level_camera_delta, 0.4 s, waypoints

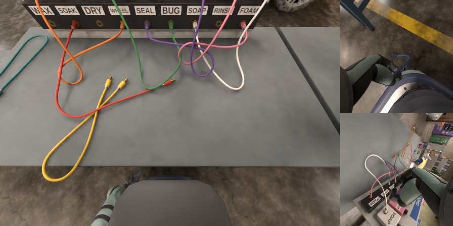R 305 104 260, 1 59 80, -95 27 -18, 0, tips 15 32 90, 16 48 92, 5 37 62. L -196 898 -55, 68 73 -1, 71 -66 -24, 0, tips 14 -39 102, 18 -45 101, 4 -37 93. Base. Head 0 45. Camera 1179, 0 90 44, 100 0 0

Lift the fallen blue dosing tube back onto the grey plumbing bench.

R499500500500500500500t500499500i500500500m500500500 L460463501500500500500t502491496i499508496m500506496 B500500500
